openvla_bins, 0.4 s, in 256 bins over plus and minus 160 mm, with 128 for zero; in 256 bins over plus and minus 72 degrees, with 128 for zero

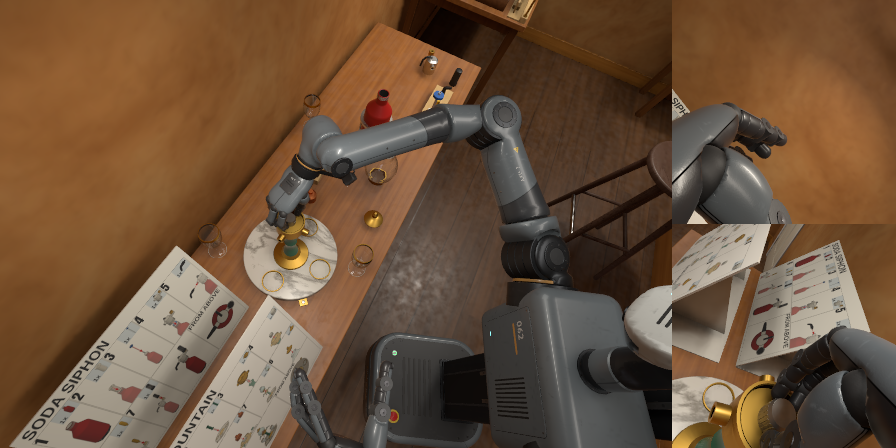R -108 -16 842, -10 42 90, -71 60 -36, 27, tips 17 25 123, 25 69 125, 6 69 124, -13 41 66. L 11 204 479, -9 -93 36, 99 -4 15, 96, tips 17 13 122, 29 -106 123, 6 -107 125, -18 -107 121. Base. Camera 1012, 10 -43 -90

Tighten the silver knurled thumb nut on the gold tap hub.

128 127 128 136 93 56 72 128 128 128 128 128 128 128 128 128 128 128 128 128 128 128 128 128 128 255 128 128 128 128 128 128 128 128 128 128 128 128 128 128 128
